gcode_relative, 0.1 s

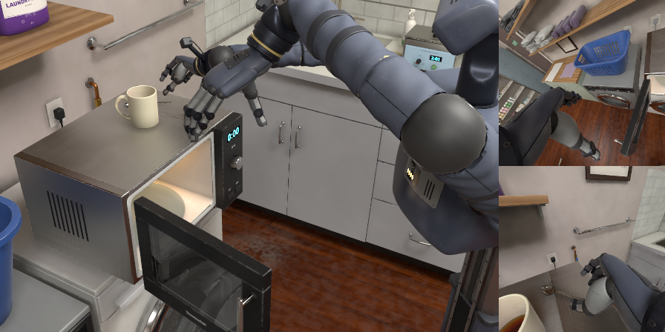R 520 -736 1203, 68 -14 -72, -1 -98 18, 32, tips 15 14 125, 15 80 126, 7 43 73, -10 41 66, -22 39 59. L 504 -15 1452, 0 0 -100, -100 0 0, 96, tips 15 12 123, 21 -106 124, 4 -106 125, -13 -107 122, -28 -104 102. Camera 691 803 1913, -22 -81 -54, -96 26 1

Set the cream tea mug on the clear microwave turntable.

T1 G91 G1 X-0.9 Y-0.1 Z2.2 A1.8 B-2.7 C2.6 S64.3
T1 M100 (thumb) 1.0 -3.8 0.1
T1 M100 (index) -0.1 7.1 -0.8
